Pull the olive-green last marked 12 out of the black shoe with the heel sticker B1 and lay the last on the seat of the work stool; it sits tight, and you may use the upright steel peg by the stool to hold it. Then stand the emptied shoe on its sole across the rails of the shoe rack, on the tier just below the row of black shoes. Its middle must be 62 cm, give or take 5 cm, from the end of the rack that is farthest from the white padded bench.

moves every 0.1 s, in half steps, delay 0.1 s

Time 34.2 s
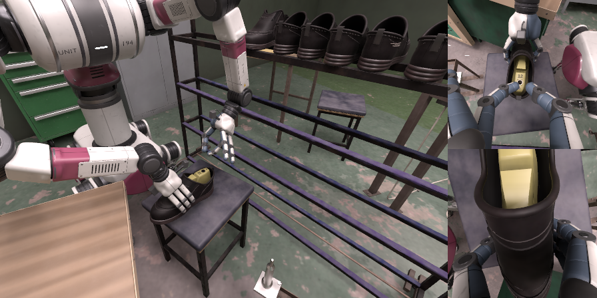C536 R459652385523595523569501428081t500452645i523548647m500551647r477552647e384564334 L485622410447568449431500572023t500521645i523398629m500480647r477398629e499506424

L482540484491498509500
L483536484491498509500
L483534484491500509500
L485530485492500507500
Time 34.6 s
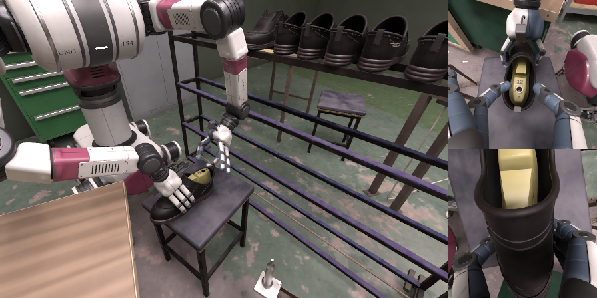C536 R459652385523595523569501428081t500452645i523548647m500551647r477552647e384564334 L481630407443561445430500572038t500528645i523397629m500473647r477398629e502517425

L487528486492500507500
L488526489492500507500
L488524489495500506500
L488522489
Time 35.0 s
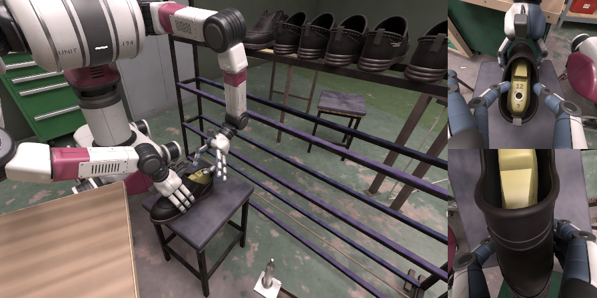C536 R459652385523595523569501428081t500452645i523548647m500551647r477552647e384564334 L479635404440555442431500572038t500529645i523397629m500473647r477398629e502525427

L488520489497498501500
L489518490
L489516492
L488510489
